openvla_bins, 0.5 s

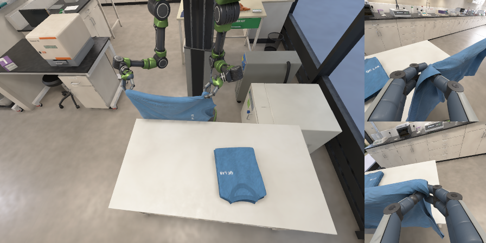R -386 -213 1156, 6 99 -8, -98 8 19, 0, tips 0 -9 145, 12 5 147, -12 4 146. L 152 -168 1058, -62 78 4, -70 -57 43, 0, tips 0 4 145, 12 -4 147, -12 -2 147. Base. Camera 1960, -8 -56 -83

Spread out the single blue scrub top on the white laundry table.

123 166 135 143 114 123 0 128 128 128 128 128 128 128 128 128 125 173 136 122 151 128 0 128 128 128 128 128 128 128 128 128 128 128 128
